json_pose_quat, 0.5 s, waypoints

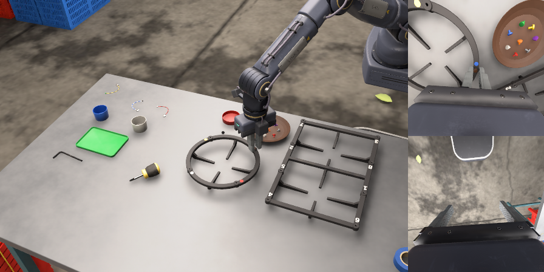R 445 6 320, 0 0 -100, 0 100 0, 110. L 338 703 44, 0 0 -100, -56 -83 0, 13. Camera -29 1546 910, 40 -63 -67, -87 -49 -7
{"right": {"position": [0.445, 0.006, 0.320], "rotation": [0.001, 0.000, -1.000, 0.001], "gripper": 0.110}, "left": {"position": [0.338, 0.703, 0.044], "rotation": [0.001, 0.956, -0.293, 0.000], "gripper": 0.013}}

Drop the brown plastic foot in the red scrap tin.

{"right": {"rotation": [0.000, 0.000, -1.000, 0.000]}, "left": {"rotation": [-0.001, 0.956, -0.293, 0.000], "gripper": 0.007}}
